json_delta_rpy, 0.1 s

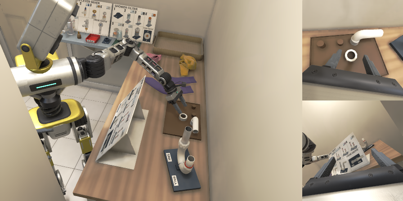R 216 -59 136, 46 85 26, 85 -34 -41, 110. L 242 667 81, 60 33 -72, 49 -87 0, 65. Base. Camera 878 -15 923, -61 43 -67, 50 86 10

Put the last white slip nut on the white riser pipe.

{"left": {"position": {"x": 2.7, "y": 1.5, "z": -10.0}}}
